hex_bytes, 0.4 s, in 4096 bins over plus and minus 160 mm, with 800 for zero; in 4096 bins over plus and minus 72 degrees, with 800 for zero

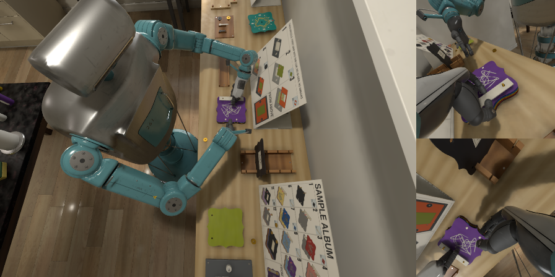R 50 806 340, 12 41 91, -5 91 -40, 14, tips 15 32 125, 21 61 125, 4 61 125. L 69 875 509, -25 97 1, 7 1 100, 9, tips 18 -30 107, 18 -62 108, 6 -45 62. Base. Camera 1718, -6 95 32, 100 6 0

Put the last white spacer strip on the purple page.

800800800800800800DD38008008008008008008008008007FE7FE808800800800E2C81A8598277F278C829800800800800800800
